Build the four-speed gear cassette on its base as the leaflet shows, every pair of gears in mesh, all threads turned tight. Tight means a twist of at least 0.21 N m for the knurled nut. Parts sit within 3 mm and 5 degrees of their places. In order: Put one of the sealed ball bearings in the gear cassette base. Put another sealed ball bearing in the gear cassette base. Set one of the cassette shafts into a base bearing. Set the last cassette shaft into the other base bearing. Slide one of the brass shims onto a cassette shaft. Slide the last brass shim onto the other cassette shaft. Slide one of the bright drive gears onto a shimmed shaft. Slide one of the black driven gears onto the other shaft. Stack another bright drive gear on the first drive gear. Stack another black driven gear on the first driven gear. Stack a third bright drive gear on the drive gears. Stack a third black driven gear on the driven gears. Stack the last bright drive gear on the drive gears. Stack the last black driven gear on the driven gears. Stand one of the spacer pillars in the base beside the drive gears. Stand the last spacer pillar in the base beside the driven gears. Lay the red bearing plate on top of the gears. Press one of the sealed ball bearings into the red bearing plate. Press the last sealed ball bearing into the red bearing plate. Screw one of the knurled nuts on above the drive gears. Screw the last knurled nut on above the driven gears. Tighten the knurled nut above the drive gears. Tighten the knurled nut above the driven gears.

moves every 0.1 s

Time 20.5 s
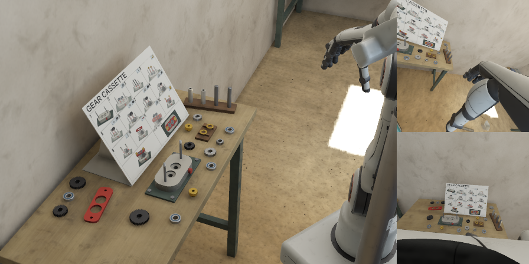C538 R613733615500600499443501582136t521485675i530648677m506649678r482650673l460647646e607656493

hold
Ri499500500m500497500
Ri497500500m500473498r500485502l500497502
Ri494500500m501438479r501441491l502469509
Ri493500499m502426446r502418458l509424494
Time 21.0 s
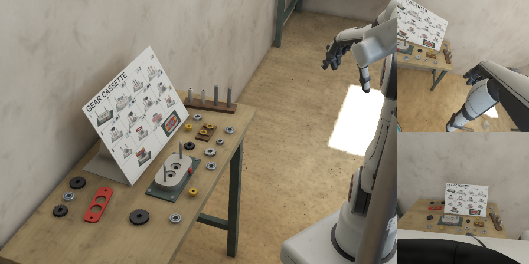C538 R613733615500600499443501583125t521485675i526649677m506613672r482622673l461636651e607656493

Rm503449441r503434425l510416453
Rm502480461r502473443l505453435
Rm501496486r501495474l502490452
Rm500499491r501500496l500501485
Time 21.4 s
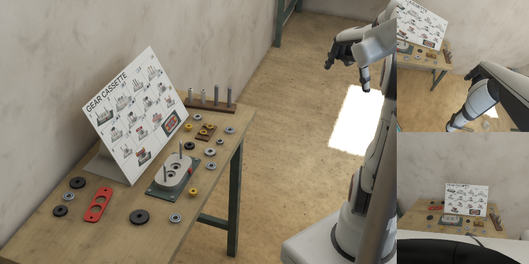C538 R613733615500600499444501583097t521484675i522643678m509562613r485557602l469554596e607656493

Rm500500493r501500497l501500497
Rr500500497l501500497 B505499500
Rr500500497l501500497 B517496500
Rr500500497l500500498 B533492500
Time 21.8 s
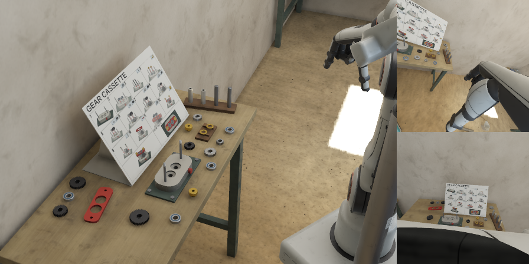C538 R612733617500600500443500583097t521484675i522643678m509562605r486556597l470555586e606656496

Rr500500497 B545490500
B549489500
R499500501r500501499 B544490500
B535492500
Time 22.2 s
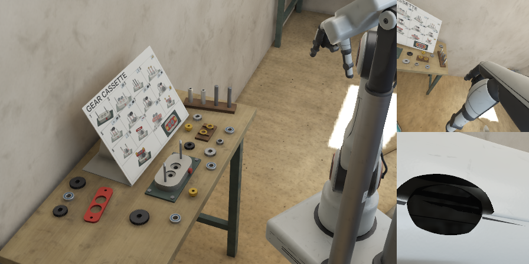C538 R604733637500600499443501582097t521484675i522643678m509562605r486557594l470555585e598656515

B519496500
hold
hold
hold
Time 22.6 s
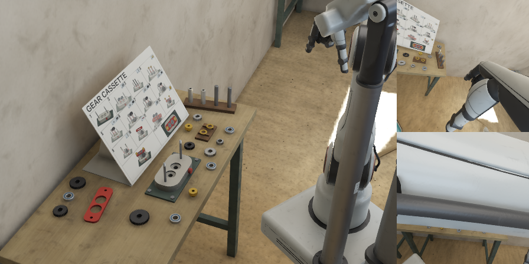C538 R603733641500600499443501582097t521484675i522643678m509562605r486557594l470555585e596656519

hold
hold
hold
hold
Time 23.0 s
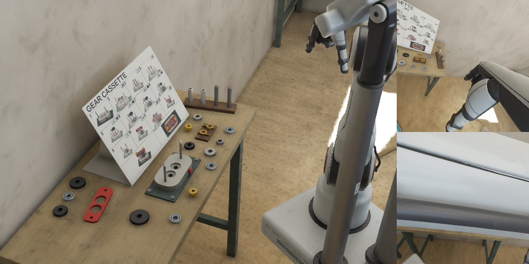C538 R603733642500600499443501582097t521484675i522643678m509562605r486557594l470555585e597656519

R493501500t500503501i500499500
R484502501500499500500t500508501i500493500
R470504501500498501500t500511501i500492499
R458505502500497502500t500512500i500492499
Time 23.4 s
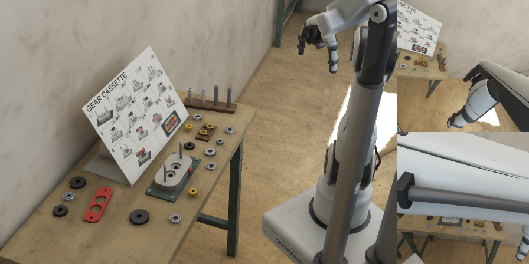C538 R593735642499600499442501581082t522495677i522633678m509562605r486557594l470555585e597656519

R450507503500497501500t500512500i500491499
R446508503500497502500t500512500i500488500
R445509503500497502500t500513500i500487500
R445510504500496502500t500512500i500487498
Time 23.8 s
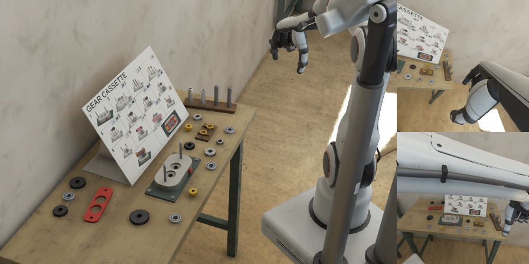C538 R569738644499600497438501578058t522511677i522618678m509562605r486557594l470555585e598655521

R445510504500496503500t500511500i500488491
R445510503500497503500t500509497i501488483
R446512503501497503500t500509490i502489482
R446513503501497503500t501510482i502491489
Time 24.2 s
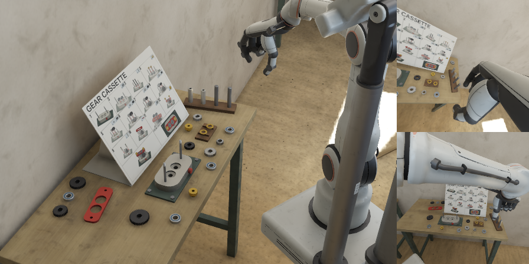C538 R545744646497600497434500575035t522525669i524600658m509562605r486557594l470555585e598655528

R450514503500497503500t500505488i500497496
R457516502500497503500t500504490i500497500
R471515501t501505494
R485511501501499502500
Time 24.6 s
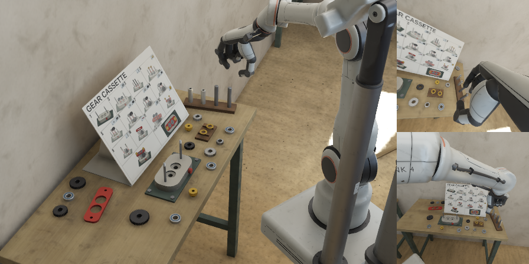C538 R529750647495600496431500572025t523533655i524597657m509562605r486557594l470555585e594656536

R495505500t501503498
R500501500t500502500
Rt500503500
hold
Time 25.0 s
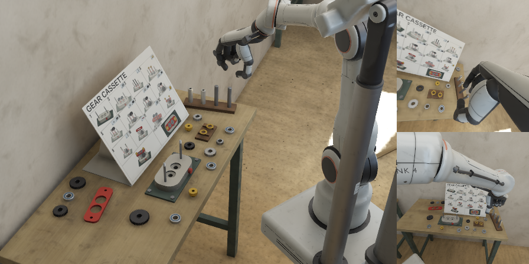C538 R528751647494600496431499572023t523535655i524596657m509562605r486557594l470555585e594656537

R501500500500500501500
hold
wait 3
R501499499
R501498498
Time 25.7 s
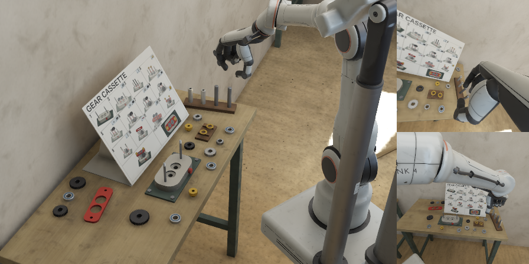C538 R528751647494600496431498572021t523537655i524596657m509562605r486557594l470555585e594656537

hold
hold
hold
R501501500
R501504500e500505500
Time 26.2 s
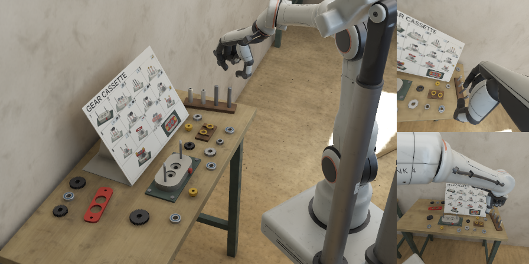C538 R528751647494600496431498572021t523537655i524596657m509562605r486557594l470555585e594656537

R501510499e500511499
R501515499e500517499
R500519499e500520500
R500524499e500521501
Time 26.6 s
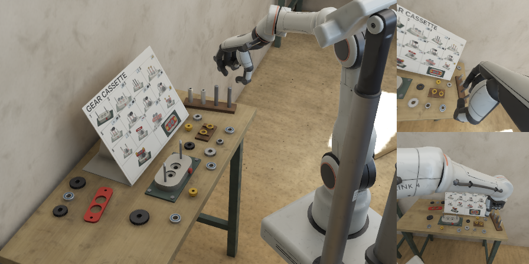C538 R528757647494600496431498572021t523537655i524596657m509562605r486557594l470555585e594663537

R501524500e499520501
R501522500e500520501
R501519500e500520500
R501519499e500520499
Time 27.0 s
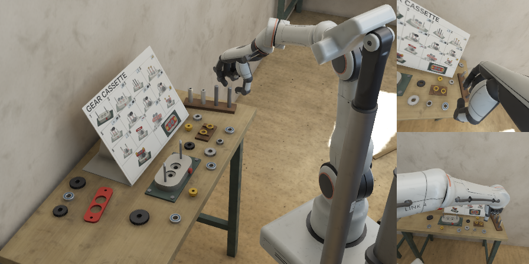C538 R528768647494600496431498572021t523537655i524596657m509562605r486557594l470555585e594672537

R501520499e500520499
R500519499e500520499
R500519500e500520500
R501519500e500520500
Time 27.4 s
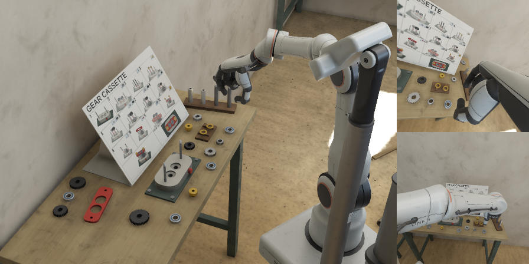C538 R528777647494600496431498572021t523537655i524596657m509562605r486557594l470555585e594681537

R501519500e500520499
R501518499e500520499
R500518499e500520499
R500521499e500521500
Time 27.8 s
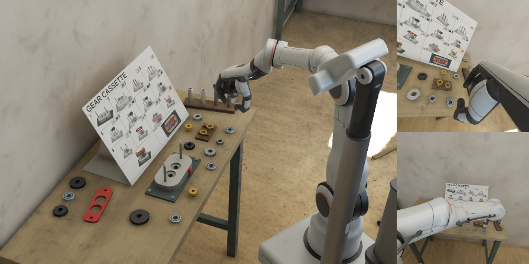C538 R528785647494600496431498572021t523537655i524596657m509562605r486557594l470555585e594690537

R501521500e500521500
R501519500e500521500
R501519499e500521499
R500519499e500521499
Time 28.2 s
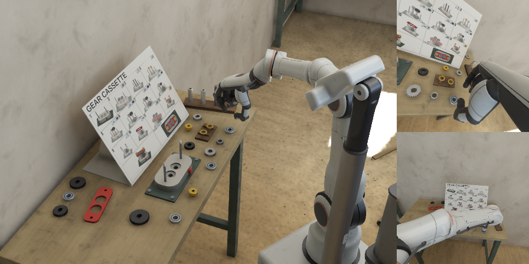C538 R528795647494600496431498572021t523537655i524596657m509562605r486557594l470555585e594699537

R500516499e500520499
R501512500e501518498
R501506500e500511499
hold
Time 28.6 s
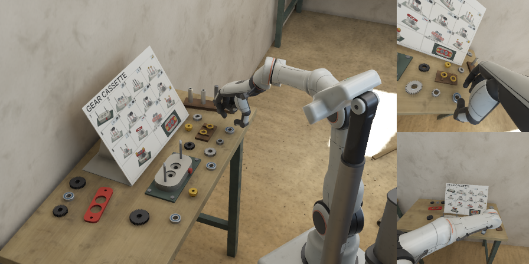C538 R528801647494600496431498572021t523537655i524596657m509562605r486557594l470555585e594706537

hold
hold
hold
hold
R500504499
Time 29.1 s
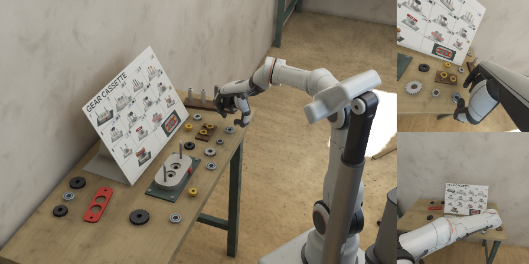C538 R528801647494600496431498572021t523537655i524596657m509562605r486557594l470555585e594706537

R500509499
R501516499
R501520499
R501516499
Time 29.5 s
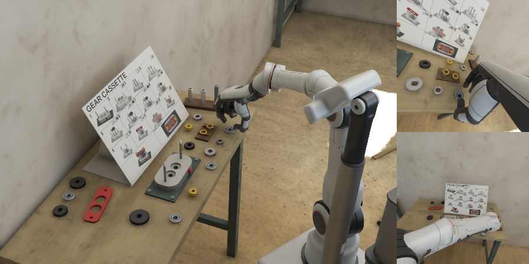C538 R528807647494600496431498572021t523537655i524596657m509562605r486557594l470555585e593707539

R501511499
R501505500
hold
hold
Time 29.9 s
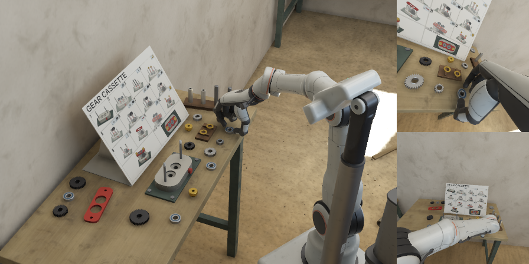C538 R528810647494600496431498572021t523537655i524596657m509562605r486557594l470555585e593707540

hold
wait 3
R499503500t501504500i501494500
R498505501
R499504500i501494500
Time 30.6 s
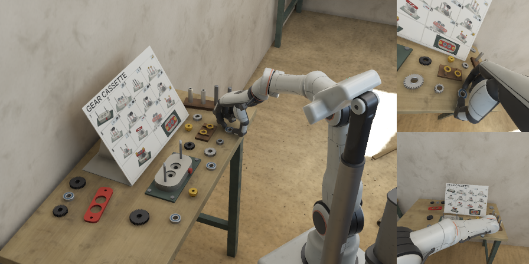C538 R528812647494600496431498572015t524540655i525591657m509562605r486557594l470555585e592707541

R500501500501501500500t500502500i500494500
Rt500502500i500499500
R501500499500500500500t500501499i500498498r500500499l500500499
R501500499t500503498i501495497m500500496r500500496l501500496
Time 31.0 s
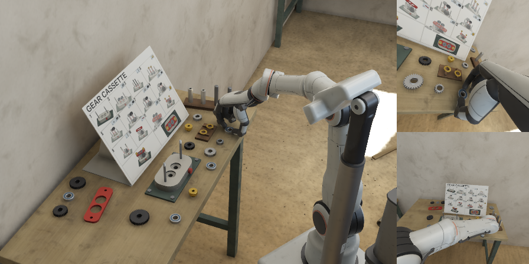C538 R528812647494600497431498572014t524540655i525590657m509562605r486557594l470555584e593707540

Rt500505497i501492496r500500496
R500498500i501493497m500500495r500500496l501501496
Rt501509497i501492497m500500495r500500496l501501496
R501498499m500500496r500500496
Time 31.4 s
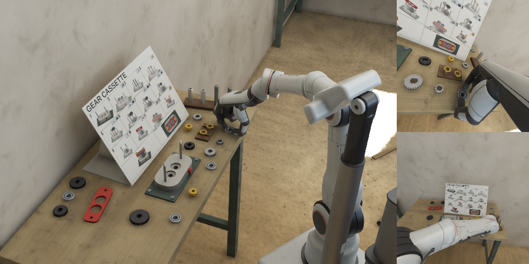C538 R528812647494600497431498572015t524539654i525589656m509562598r486557588l471556579e592707540

R501498499m500500496r500501496l500501497
R500497500m500500496r499501496l500501497
R500495500t500507498i501493498m500500496r499501496l500501497
R500490499500499500500t500505498i501495498m500500496r499501496l500501497
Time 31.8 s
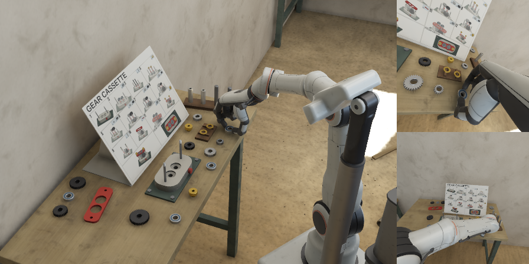C538 R528810647494600497431498572014t524540655i525589657m509562593r486558583l470558575e593707540

R500484498500497500500t500504499i501496499m500501497r500502498l500501498
R497472494500493500500i501496498m500501499r500502499
R492463488500490500500m500501501l500500501
R485459480500488500500
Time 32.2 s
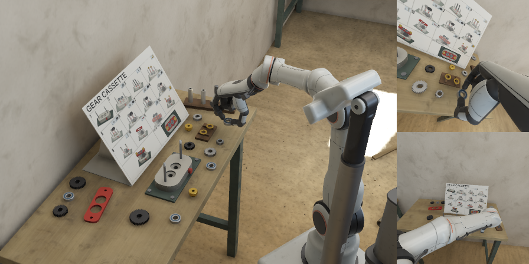C538 R525798644494600497423498564015t524540655i525589657m509563591r486560581l469558574e594706537

R479461472500486500500t501505498i501495498l501500500
R474467465499485500500t501506498i501494498m500500499r499501499l501501499
R472473462499486500500t501507497m500501498r499501498
R470479460499486500500t501508497i501493497l500501499
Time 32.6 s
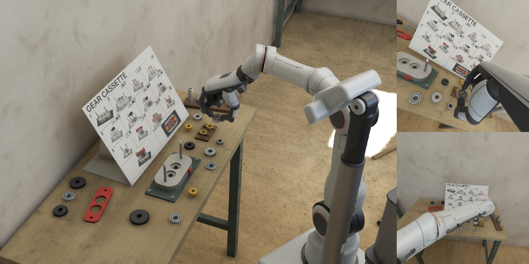C538 R515786631495600496413498549015t525540655i525589657m509564591r485560581l469559573e596706531

R468482458499486501500t500509497i501492497r500501499
R467488457498486501500i501492496m500500499r500501499
R468492457499486501500
R467497456499485501500
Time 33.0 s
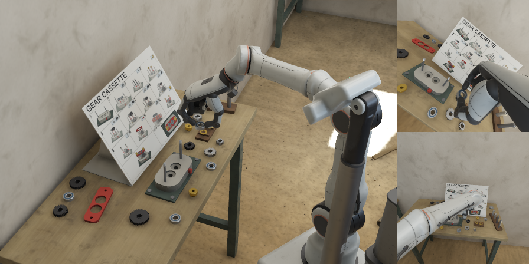C538 R499780611497600495404498527015t524540655i525589657m509564589r486561580l469560573e597705528

R468501456499485501500
R468506457499486500500
R468511458498486501500
R469520460498486501500
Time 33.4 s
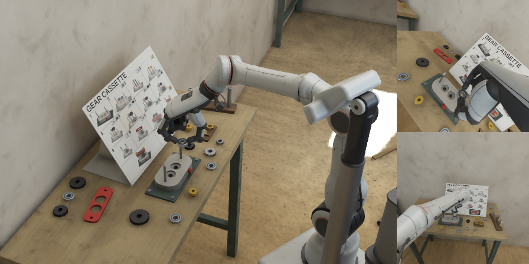C538 R485783592498600494400499505015t524540655i525589657m509564589r486561580l469560573e595706529

R473528465499486501500
R480535473499487501500
R488537483499489501500
R494530491499493502500
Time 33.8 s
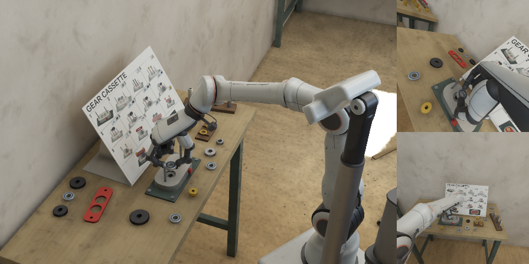C538 R477796582500600494401499488015t524540655i525589657m509564589r486561580l469560573e588706533

R499518497499497502500
R501509499
Rt500507497i501493497
R501499500500500500500t500505498i501495498
Rt500504498i501496498m500500501r500500501l501499500
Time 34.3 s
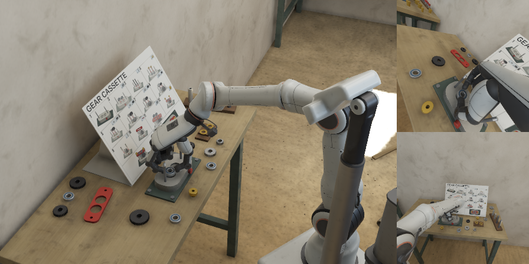C538 R477801582499600493401498485016t524540655i525589657m509564589r486561580l469560573e587707535

Rm500499502l501499501
Rr500499502
Rm500499502l501499501
hold
hold
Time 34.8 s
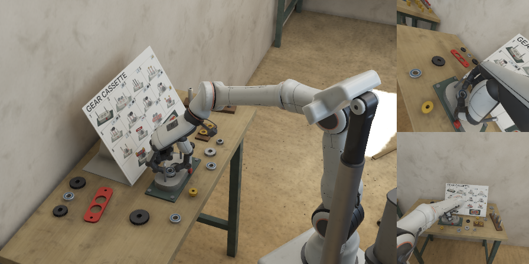C538 R477801582499600493401498485015t524539655i525589657m509563592r486560582l469558574e587707535

R502500501502500501500
R502501501503499501500
R501502501503499502500
R501502501503500502500
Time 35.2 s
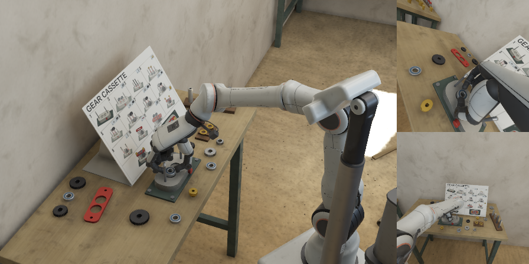C538 R477803582497600497401497484015t524539655i525589657m509563592r486560582l469558574e587707534

R502502500
R502502499
R501502499
R501501499498500499500
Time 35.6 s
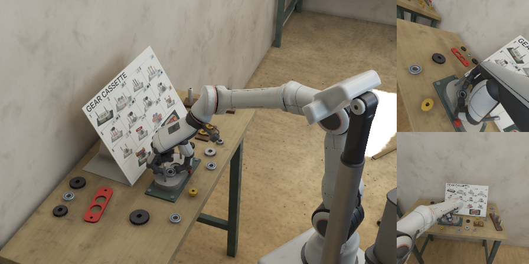C538 R477803582497600498401496485015t524540655i525589657m509563592r486560582l469558574e588706534

R501500500494500499500
R501501502491500499500
R501503502493500499500
R501504501t501505499i501495498
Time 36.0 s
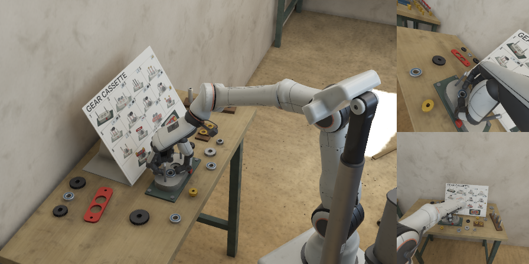C538 R477804582498599488401497485015t524540654i525589657m509563592r486560582l469558574e585707537

R501502500i501494498m500501499r500501499l500501499
Rt500504499i500496499l500501500
Ri500495498
Rt501505498i501494498m500500499r500500499l501500500
Rt501506498i501494497l501500499
Rt501507498i501493497m500500498r499501498
